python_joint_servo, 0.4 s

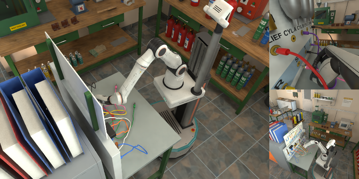R joints -12 32 110 104 -45 10, 746 1 62, 59 10 -80, 17 -99 0, 0, tips 24 56 156, 27 75 158, 9 64 89, -14 61 79, -31 59 72. Torso joints 540. Base. Camera 831 953 1409, -26 -58 -77, -92 39 1
arm.servo_j([-0.206, 0.561, 1.920, 1.819, -0.780, 0.182])
arm.gripper.move(0.000)
arm.move_thumb(0.024, 0.056, 0.156)
arm.move_index(0.027, 0.075, 0.158)
arm.move_middle(0.009, 0.064, 0.089)
arm.move_ring(-0.014, 0.061, 0.079)
arm.move_little(-0.031, 0.059, 0.072)
torso.move(0.540)
base.move(0.000, 0.000, 0.000)

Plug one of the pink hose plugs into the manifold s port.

arm.servo_j([-0.207, 0.569, 1.896, 1.876, -0.794, 0.138])
arm.move_thumb(0.025, 0.066, 0.151)
arm.move_index(0.028, 0.066, 0.153)
arm.move_ring(-0.015, 0.062, 0.079)
arm.move_little(-0.030, 0.059, 0.073)
